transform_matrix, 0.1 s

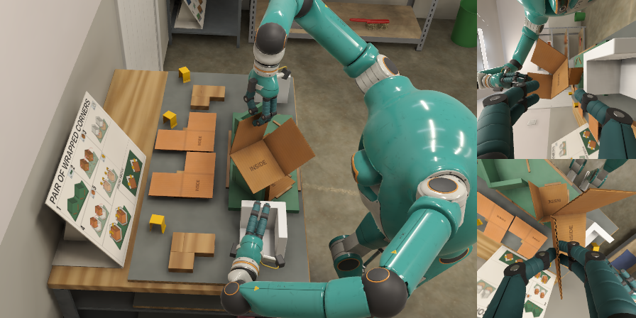R 455 -78 333, 8 3 -100, -52 86 -1, 0, tips 0 -7 144, 12 6 147, -12 7 146. L 483 154 219, -36 -93 -5, 11 1 -99, 54, tips 0 37 145, 12 -34 147, -12 -35 146. Base. Camera 687 930 1228, -13 -69 -71, -99 15 4
right matrix: -0.853 -0.516 0.079 0.455 -0.515 0.857 0.030 -0.078 -0.083 -0.015 -0.996 0.333; gripper: 0.000; thumb: 0.000 -0.007 0.144; index: 0.012 0.006 0.147; middle: -0.012 0.007 0.146
left matrix: -0.925 0.107 -0.365 0.483 0.368 0.010 -0.930 0.154 -0.096 -0.994 -0.048 0.219; gripper: 0.054; thumb: 0.000 0.037 0.145; index: 0.012 -0.034 0.147; middle: -0.012 -0.035 0.146
base: 0.000 0.000 0.000

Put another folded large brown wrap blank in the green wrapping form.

right matrix: -0.717 -0.695 0.046 0.446 -0.695 0.718 0.020 -0.109 -0.047 -0.018 -0.999 0.350; thumb: 0.000 0.022 0.125; index: 0.012 -0.020 0.131; middle: -0.012 -0.016 0.132
left matrix: -0.839 0.381 -0.388 0.484 0.429 0.025 -0.903 0.154 -0.335 -0.924 -0.185 0.217; gripper: 0.055; index: 0.012 -0.035 0.147; middle: -0.012 -0.036 0.147
